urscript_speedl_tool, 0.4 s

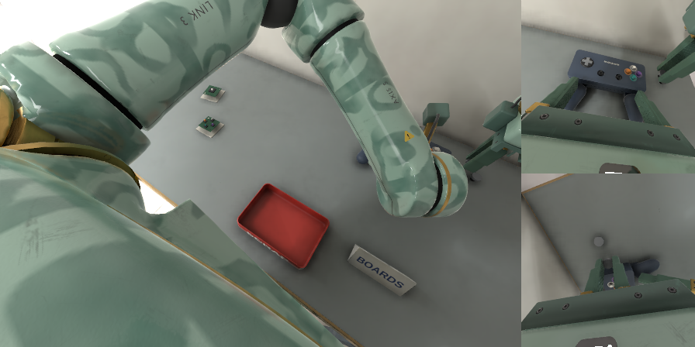R 412 346 243, 0 100 0, -61 0 -79, 16. L 288 356 260, 49 60 63, 79 0 -61, 103. Base. Head 42 58. Camera 398, 0 85 53, 100 0 0

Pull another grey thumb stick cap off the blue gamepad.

speedl(in_tool([0.004, 0.000, 0.073, 0.00, 0.00, 0.00]), a=5) # right
rq_move(254) # right
speedl(in_tool([0.000, 0.000, 0.000, 0.00, 0.00, 0.00]), a=5) # left
rq_move(16) # left
set_base([0.000, 0.000, 0.000])
set_head([0.00, 0.00])
